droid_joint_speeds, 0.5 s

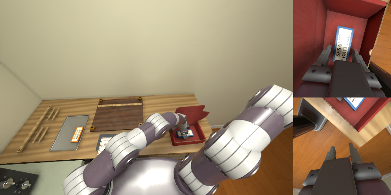R joints 58 16 32 118 -1 13 -108, 210 -433 151, 0 0 -100, 77 -64 0, 45. L joints -56 70 15 50 22 30 -51, 353 -327 51, 1 -34 -94, -100 -1 0, 68. Torso joints 874. Base. Camera 21 -11 848, 67 -6 -74, -9 -100 0

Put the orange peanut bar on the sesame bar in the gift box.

[0.00, 0.00, 0.00, 0.00, 0.00, 0.00, 0.00, 0.52, 0.09, -0.75, 0.26, 0.73, -0.16, -0.13, 0.27, 0.27, 0.000, 0.000, 0.000, 0.000]
